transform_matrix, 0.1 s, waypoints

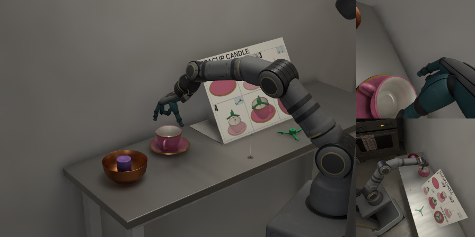R 648 -26 107, 1 0 -100, 99 12 0, 60, tips 13 -10 103, 13 89 104, 5 37 63. Base. Camera -409 1404 940, 53 -74 -42, -82 -57 -2
matrix: -0.118 0.993 0.005 0.648 0.993 0.118 -0.004 -0.026 -0.005 0.005 -1.000 0.107; gripper: 0.060; thumb: 0.013 -0.010 0.103; index: 0.013 0.089 0.104; middle: 0.005 0.037 0.063
base: 0.000 0.000 0.000

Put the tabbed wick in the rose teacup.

matrix: -0.121 0.993 -0.004 0.631 0.993 0.121 -0.001 -0.032 0.000 -0.004 -1.000 0.107; gripper: 0.052; thumb: 0.013 -0.004 0.104; index: 0.013 0.080 0.102; middle: 0.005 0.036 0.064
